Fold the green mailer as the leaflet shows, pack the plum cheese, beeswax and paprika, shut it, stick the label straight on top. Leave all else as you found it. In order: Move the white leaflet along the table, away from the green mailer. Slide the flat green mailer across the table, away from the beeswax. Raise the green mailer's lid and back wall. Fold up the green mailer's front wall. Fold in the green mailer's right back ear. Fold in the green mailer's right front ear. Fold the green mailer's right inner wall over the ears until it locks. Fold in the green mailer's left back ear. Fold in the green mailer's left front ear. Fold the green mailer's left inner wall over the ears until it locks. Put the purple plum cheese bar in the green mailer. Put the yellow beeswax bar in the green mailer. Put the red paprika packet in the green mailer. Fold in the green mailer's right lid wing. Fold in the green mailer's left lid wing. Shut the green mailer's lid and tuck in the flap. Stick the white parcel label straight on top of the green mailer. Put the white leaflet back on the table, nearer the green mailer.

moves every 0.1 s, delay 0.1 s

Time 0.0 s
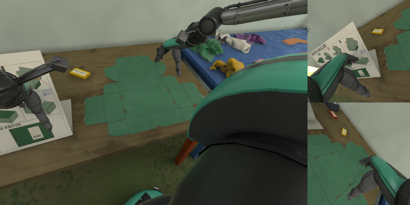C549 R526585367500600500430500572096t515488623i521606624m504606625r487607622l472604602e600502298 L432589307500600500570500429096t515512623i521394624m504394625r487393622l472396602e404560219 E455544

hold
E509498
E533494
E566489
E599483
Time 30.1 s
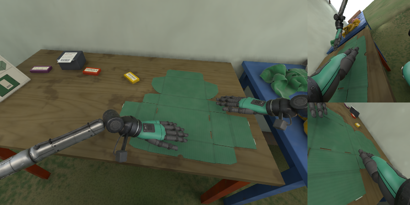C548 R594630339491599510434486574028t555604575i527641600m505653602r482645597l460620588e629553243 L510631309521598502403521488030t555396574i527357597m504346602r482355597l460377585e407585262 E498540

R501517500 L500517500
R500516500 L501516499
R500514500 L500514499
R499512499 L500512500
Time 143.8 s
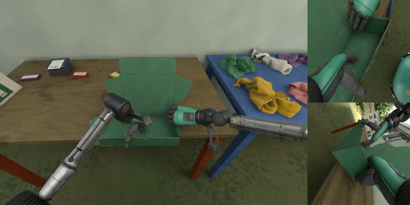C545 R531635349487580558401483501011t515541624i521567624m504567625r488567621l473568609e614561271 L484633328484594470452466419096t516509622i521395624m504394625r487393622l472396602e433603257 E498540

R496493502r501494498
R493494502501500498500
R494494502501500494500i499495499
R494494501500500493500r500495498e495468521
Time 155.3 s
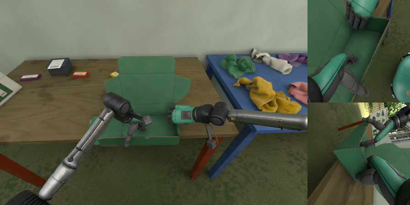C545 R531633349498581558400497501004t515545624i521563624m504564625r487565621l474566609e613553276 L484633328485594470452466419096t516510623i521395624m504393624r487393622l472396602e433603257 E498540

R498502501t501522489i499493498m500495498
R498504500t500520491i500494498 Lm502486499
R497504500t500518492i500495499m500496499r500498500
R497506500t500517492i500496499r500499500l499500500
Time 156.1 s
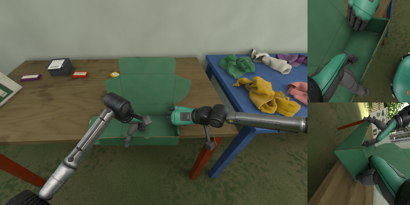C545 R531636350498580559400496501005t512543624i521563624m504564625r487565621l473566609e612556277 L484633328484594470453466419096t516508623i521395624m503392625r487393622l472396602e433603258 E498540

Rt504516494 Lm503488498
Rt506516495
Rt506516494
Rt507516494m500499500
Lm503489498
hold
Rt507516494 Lm504489498
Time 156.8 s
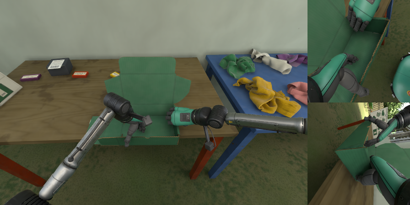C545 R531636350498580560400496501005t512543624i521563624m504564625r487565621l473566609e612557277 L484633328484594470453466419096t515507623i521395624m503392625r487393622l472396602e433603258 E498540

Lm504490499
hold
Rt508516494
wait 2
Lm504491499
hold
R497510500t508516494
R497512500 Lm503491500
R497514499 Lt500499500m503492500
R497514499
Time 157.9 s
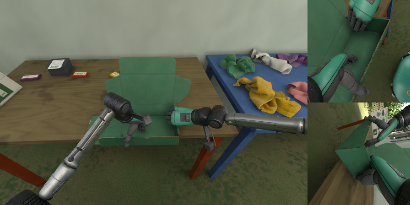C545 R531637350498580560400496501005t513543624i521563624m504564625r487565621l473566609e612557277 L484633328484594470453466419096t515508623i521395624m504392625r487393622l472396602e433603258 E498540

R497514499t503517493m500497499
hold
Rt504517493
Lm504493500
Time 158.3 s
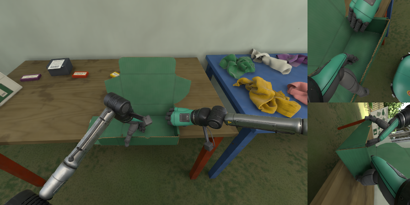C545 R531638350498581559400496502005t512542624i521562624m504563625r487564621l473566609e611557277 L484633328484594470453466419096t515507623i521395624m504392625r487393622l472396602e433603258 E498540

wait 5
Lm503494500
hold
hold
Lm504494501
hold
R498514500
R498515500
R498516499r500499500
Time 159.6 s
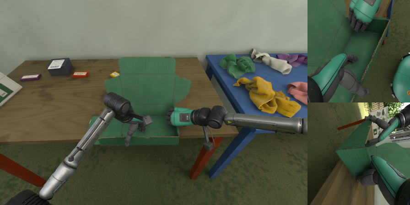C545 R531638350498581559400496502005t512542624i521562624m504563625r487564621l473566609e611557277 L484633328484594470453466419096t516507623i521395624m504393625r487393622l472396602e433603258 E498540

R498517499 Lt501500500m503495500
hold
hold
Rr500499500
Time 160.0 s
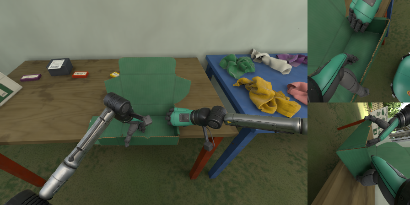C545 R530638350498581558400496502005t511542624i521562624m504562624r487564621l473566609e611557278 L484633329484594470453466419096t516507623i521395624m504393625r487393622l472396602e433603258 E498540

hold
Lt499500500
hold
Rr500499500
Lm504496500
hold
Rr500498500 Lm504496501
hold
hold
Rr501498499
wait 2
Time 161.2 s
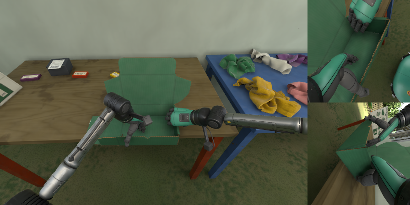C545 R530638350498581558400496502005t510542624i521562624m504562624r488563621l473566609e611557278 L484633329484594470453466419096t516508623i521395624m504393625r487393622l472396602e433603258 E498540

Lm504496501
Rr500499500
hold
Lm503497501
hold
hold
hold
hold
hold
Lm504497501
hold
hold
hold
hold
hold
hold
Lm504498501
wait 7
Lm503498501
hold
Lt499499500
hold
hold
hold
hold
Lt499500501
hold
hold
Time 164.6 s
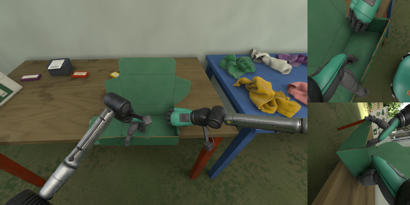C545 R530638350498581558400496502005t510542624i521562624m504562624r488563621l473566609e611557278 L484633329484594470453466419096t515508623i521395624m504393625r487393622l472396602e433603258 E498540

Lt500498500
Lt500498500m504499502
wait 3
Lt500499500
Lt501499500
hold
hold
R498504501t505514495 L498503495496501501500t500492503i500507502m502502501r500503500l500502501
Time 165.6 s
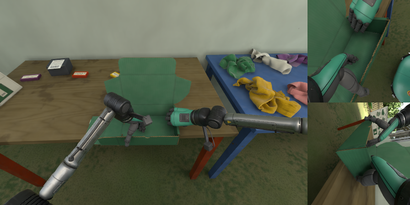C545 R530638350498581558400496502005t510542624i521562624m504562624r488563621l473566609e611557278 L484633329484594470453466419096t516507623i521395624m504394625r487393622l472396602e433603258 E498540

R497493502t502505499m500499500r500499500 L499493493498501500500t499494502i500513501m500508500r500508500l501506503
R496491502t500499500i500501500m500500499r500501500 L499482495501501499500t499496501i500516501m499513499r500511500l501508504
R499493500t499498500m500501500l500502500 L499473497505500498500t499501500i500512500r500511500
R500497498t500498500i500502500m500502500r500502500l500503500 L497470497507499498500i500505500m500510500r500511500l500506503
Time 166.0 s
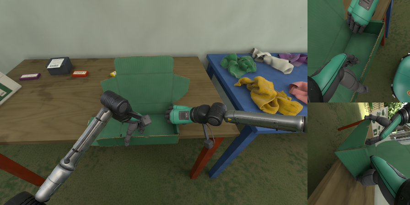C546 R530635349498581558400497501008t511540624i521563624m504563625r488564622l473566609e612556275 L484628325485595473452469418080t515501625i521410625m504403625r487403622l473402606e433603255 E498540

R501498498t500498500i500503500m500503500r500502500l500504500 L492469498507499497500t500501500i501500500r500509500l500508503
R500497498499499501500t500493500i500506501m500505500r500505500l500506500 L483468501508499496500t500486501i500505500m500502500
R499493497498499501500t502483500i500513501m500511500r500510500l500510500 L476469503509498495500t500499500i500502500m500501500r500501500l499500500
R499485495495500502500t503479500i500518501m500515501r500511500l500511500e502484502 L473478505510496493500t500497499i500503500m500505500r500502500l500502500
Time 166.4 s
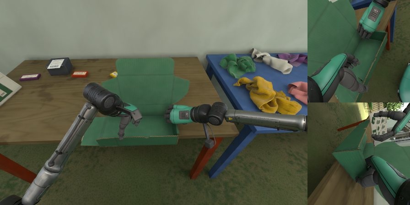C545 R529633349497582558400496500017t511535624i521568625m504568625r488568622l473572609e612555276 L479614326490598485452482414070t515497625i521415625m504410625r487413622l473411609e428603254 E498540

R500481493492500502500t503478500i500520501m500517501r500512500l500517500e503480502 L472489507510494491500t500495499m500505500l500503500
R500479494491500502500t502480500i500519500m500518500r500515500l500516498e503483501 L471497510509491490500t500494500m500501500
R499482494491500500500t501486500r500514500 L471502513507487488500t501487500i500508499m500504499
R498482496491499499500t501492500i500505500m500505500r500509499l500503499 L472503516506484487500t500499500i499500500m500502500
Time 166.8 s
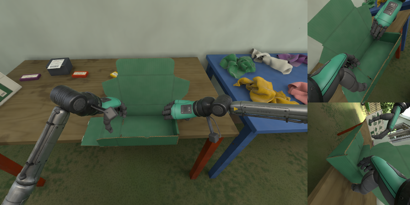C545 R529626346495587549400493501066t514509625i521592626m504589625r488585622l473591609e614549276 L468610330505600498460500408063t515493625i521416625m504414625r487415622l472413609e422604246 E498540

R497482497490499498500i500499500m500499500r500502499l499502500 L473504516506483487500t500495500i500502500m500503500
R497483498490500498500i500496500m500497500l499501500 L474504516505483488500t499503499i500496500m500499500
R497484498490500497500i500496500r500499500 L476504515505482488500t500502500m500499500
R498486499490500497500i500497500 L477504515505482487500
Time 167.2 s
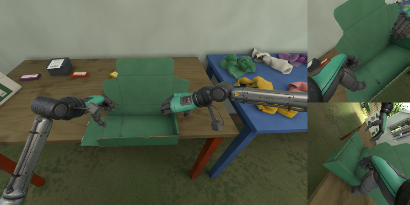C545 R528618344497593536400496501072t515504625i521592626m504590625r488590621l472592608e613545277 L458611338523597510485513402057t515489624i521417625m504416625r487415622l472413609e422606237 E498540

R497487499491500498500 L478504515504482487500t500501500
R496491499492500498500 L479504515504482487500
R496494499493499498500 L479504515504482487500
R495497499493500498500 L479505515504482487500
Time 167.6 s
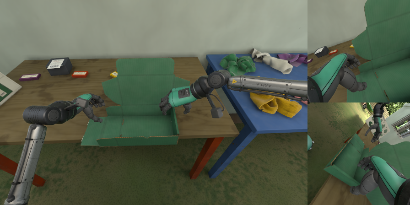C545 R527614343500597524400500501071t515504625i521590626m504590625r488590621l472592608e611543280 L449612345538590524515519403060t515491624i521416625m504415625r487415622l472413609e427609233 E498540

R492499499493500499500 L480505515504483487500e506501497
R489500499494500499500 L480505515503483487500e500500498
R486501500494500500500 L479505516503483487500e499499500
R482503501493500500500 L480505517504483486500e502500502
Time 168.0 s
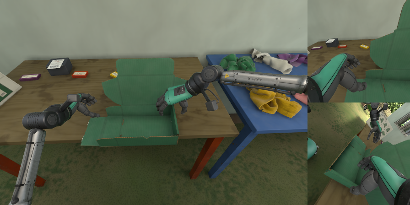C545 R523613343501599515400501500071t515504625i521590626m504590625r488590621l472592608e607543284 L440614352547580538542518411060t515491624i521416625m504415625r487415622l472413609e431610231 E498540

R479503502492500500500 L480505518504483486500e502500504
R476505502492500500500 L480507519504484485500e511502508
R475506502493500501500 L480508520505487485500e518502512
R479510501496500501500 L484510520505492487500
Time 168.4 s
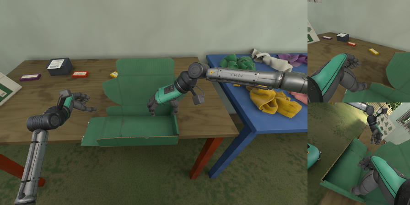C545 R514615343501600503400501500071t515504625i521590626m504590625r488590621l472592608e598544290 L432616361552566554565511425060t515491624i521416625m504415625r487415622l472413609e433610233 E498540

R485516501498500500500 L489510520506497489500
R490529500 L496512521507502490500
R493539500 L502514522509506491500
R496540500 L509515522510510493500
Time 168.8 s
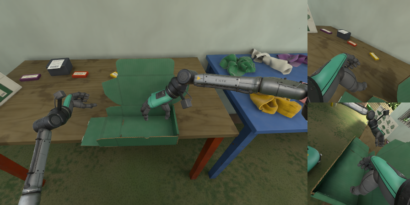C545 R508624343501600500400501500071t515504625i521590626m504590625r488590621l472592608e591549294 L429620370561551560568506426060t515491624i521416625m504415625r487415622l472413609e433609239 E498540

R498534500 L512516521509512495500e478489520
R499526500 L514517519509514496500e495490527
R500520499 L517515518509515497500e509491534
R501514500 L515508513508512499500e511492527
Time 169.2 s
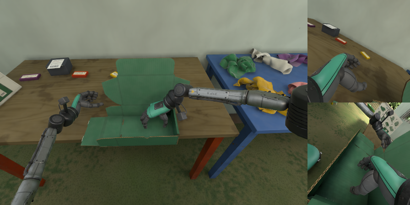C545 R507638343501600500400501500071t515504625i521590626m504590625r488590621l472592608e587556294 L435627379576538554553512416060t515491624i521416625m504415625r487415622l472413609e426605248 E498540

R501513500
R501510500500501500500 L501500500501501500500
R501511499
Rt500501500i499500500
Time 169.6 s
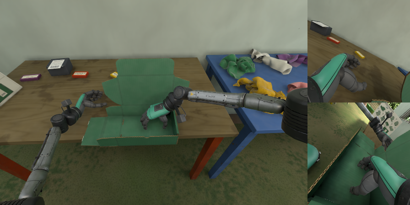C545 R506640344500600500400500501070t515503624i522589626m504589625r488590621l472592608e586559295 L438628381580534550547516413060t515491624i521416625m504415625r487415622l472413609e429603256 E498540

hold
Rt501502500i499501500m500502501
Rt501503500
hold
Rm500503501 L500502502
Rt501504501i498501500
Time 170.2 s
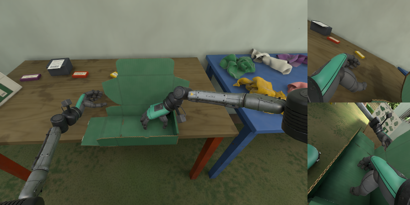C545 R506640344499600500400499501071t515503624i522589625m504588625r488590621l472592608e586559294 L438628381580534550547516413060t515491624i521416625m504415625r487415622l472413609e429603256 E498540

hold
Ri498501500
Rt501504501
Rt501505500m500503501 L503501502500500499500
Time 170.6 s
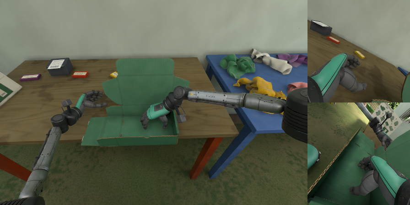C545 R506640344500600501400500501071t515503624i520589625m504588625r488590621l472592608e586558295 L438628381580534550547516413060t515491624i521416625m504415625r487415622l472413609e429603256 E498540

Rm500504501 L514504505502501497500
Ri500501499 L523507506503503495500
Ri500501500 L522507502503504495500
Rm499504502 L515506493502504496500
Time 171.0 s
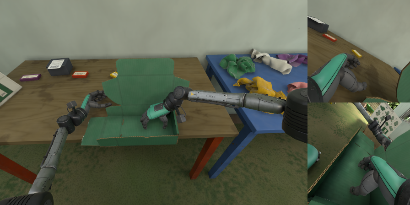C545 R506640344500600501400500501071t515504624i520590625m505589625r488590621l472592608e586559294 L444629382583529548545517412060t515491624i521416625m504415625r487415622l472413609e433603258 E498540

Rt500505501i501499500 L509504481501505497500e497507484
Ri501499500 L507502472501507498500e489508475
L509501472500508499500e489507475
L512501475500507499500e494506479
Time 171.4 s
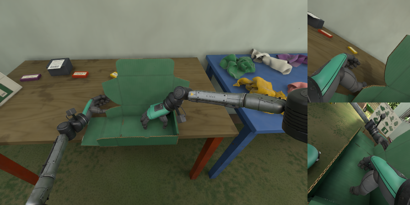C545 R506640344500600501400500501071t515503624i521589625m505589625r488590621l472592608e586559294 L449630373587525542539517409060t515490624i521416625m504415625r487415622l472413609e432605253 E498540

Rt500506500 L515501479500507499500e497505482
Rm498505501 L518500483499507499500
L521500488497507499500
L521499492497506499500t501504500
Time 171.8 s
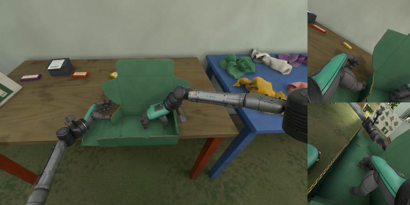C545 R506640344500600501400500501071t515504624i521590625m504589625r488590621l472592608e586559294 L456630364591524533530516406057t514488624i521416625m504415625r487415622l472413609e431607245 E498540

Rt500506501 L513500497
Rt500507501 Lt501504500
Lt501503500
L500501502
Rm498505502
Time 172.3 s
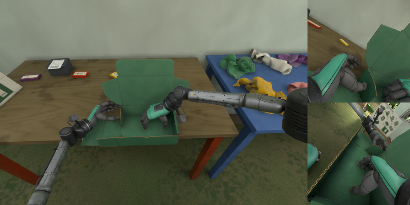C545 R506640344500600501400500501070t515504625i521590625m504589625r488590621l472592608e586558295 L460630362593524528526514404061t515492624i521416625m504415625r487415622l472413609e430608244 E498540

hold
Rt501507500
L501501502t501501500
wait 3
L512501503498502500500t501496500i500505500m500504500r500504500l500505500
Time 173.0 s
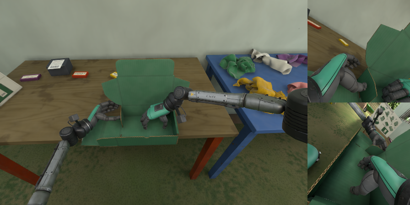C545 R506640344500600501400500501070t515504624i521590625m504589625r488590621l472592608e586559294 L460629362593524528526514404061t515492624i521416625m504415625r487415622l472413609e430608244 E498540

L524501504497503501500t500490500i500510500m500509500r500509500l500511500
L526501504497503501500t500487500i500513500m500512500r500512500l500513500
L521501504497503500500t500488500i500512500m500512500r500512500l500513500
L516501505496503498500t501490500i500511500m500512500r500513500l500513500
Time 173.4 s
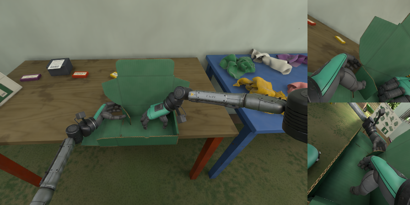C545 R506640344500600501400500501070t515504624i521590625m504589625r488590621l472592608e586559294 L468630362593526524522511403044t514484624i521425625m504424625r487423622l472424609e431608245 E498540

Rm499505501 L513502506496503498500t501505500i500511500m500512500r500513500l500511500
L510502505497502498500t501500500i500501500m500500499r500505499l500502500
L506501504497501498500t501496499i500498499m500497499
L503501503498501499500t501489499i500500499m500499500
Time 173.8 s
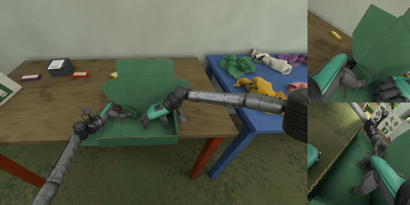C545 R507640344500600501400500501070t515504624i521590625m504589625r488590621l472592608e586559294 L474630364595525519518506402029t515481624i521437625m504436625r487438622l472437609e433607248 E498540

L501501503498501500500m500502500r500502500l500502500
L501501503498501500500
L500501503498501500500t500495499i500502500m500502500r500504500l500504500
L500501502498501499500i500502500m500502500
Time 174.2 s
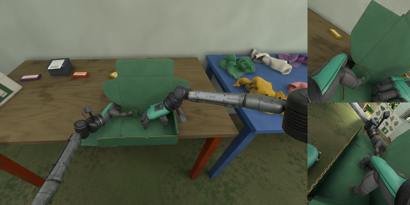C545 R507640344500600501400500501070t515504624i521590625m504590625r488590621l472592608e586559295 L475630364595524517517503401021t515472624i521437624m504435625r487438621l472436609e432606249 E498540

Rt501507501 L500501502t500495499i500503500m500502500
L500501503499501500500t501494499i500503500m500502500r500502500l501502500
Lt501493499i500504500m500503500
Rt501507500m498505502 L499501503499500500500t501492498i500504499m500503499r500502500l500502500
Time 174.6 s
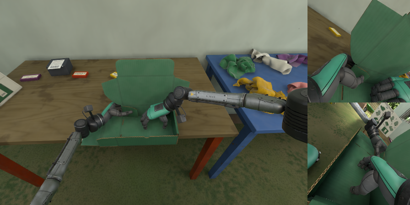C545 R507640344500600501400500501070t515504625i521590625m504590625r488590621l472592608e586558295 L475630364596524515515501401015t515469623i521440624m504437625r487441621l472438609e432606250 E498540

Lt501491498i500505499m500504499r500502500l500502500
Lt501489497i500504499m500504499r500503500l500503500
Lt501489497i500504499
Lt501488497i500504499m500503500r500502500l500502500
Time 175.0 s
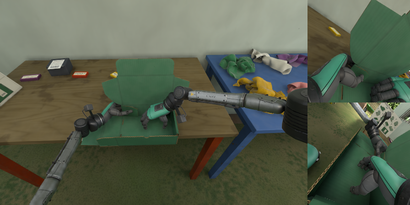C545 R506640344500600501400500501070t515505624i521590625m504590625r488590621l472592608e586559295 L475630364596524515515500401008t515466623i521445624m504442624r487443621l472441609e432606251 E498540

Lt501487496i499505499r500502500
Rm499504501 Lt502485495i499507498m500503499l500502500
Lt502484494i499508497m500503499r501503499l500502500
Lt502483494i500509497m500504499r501503499l500502500
Lt501486496i500507498m500502500
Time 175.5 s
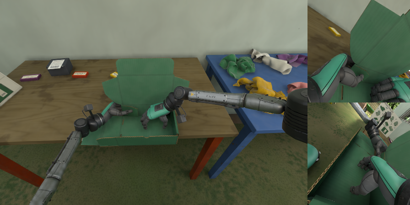C545 R507640344500600501400500501070t515505624i521590625m504590625r488590621l472592608e586559294 L475629364596524515515500401005t515465623i521445624m504445624r488445622l472444609e432606251 E498540

Lt501490498i500505499m500501500r500501499
Rt502506500 L499501501t500496499i499501499r500501500l501500500
L499501500t500500499i499499499m500499499r500499500l500499500
L498501500t500501499i500499499m500498499r500498500l500498500
L496500499t500502500i500498500m500498500r500498500l500498500
L493500499500499500500t500502500i500498500m500497500r500497500l500498500
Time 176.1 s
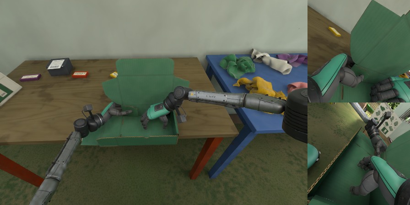C545 R506640344500600501400500501070t515504624i521590625m504590625r488590621l472592608e586559294 L475629364596524515515500401008t515467623i520444624m504443624r488444622l472443610e431606250 E498540

L489500498t500505500i500493500m500492500r500493500l500495500
Rt501506501 L481500498502497501500t500512500i500485500m500486500r500488499l500483499
L473500497504495502500t500520500i501480501m500485501r500485500l501480499
L469499496503493503500t501526499i500480501m500484501r500482500l500478499
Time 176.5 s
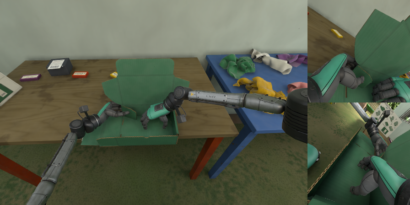C545 R506640344500600501400500501070t515504624i521590625m504590625r488590621l472592608e586559294 L470629363595525517518502402023t515474624i520436624m504435624r487436622l472435610e430606248 E498540

L466499494502492504500t500515500m500487501l501488500
Rm499504502 L463497491499488507500t500503500i500494500r500490500l501495500
L464496489497484508500l500498500
L472493489499487509500t500496501m500498500e476495472
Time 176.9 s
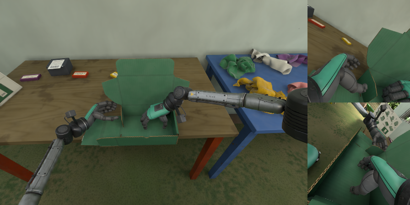C545 R506640344500600501400500501070t515504625i521590625m504589625r488590621l472592608e586558294 L456628360590531531530506405063t515495624i521416625m504417625r487418622l473415609e424607239 E498540

R501511499 L481491491502494511500
L490490492503503513500
Rt501507500 L496489492503509515500
Rm499504501 L499489492502513516500
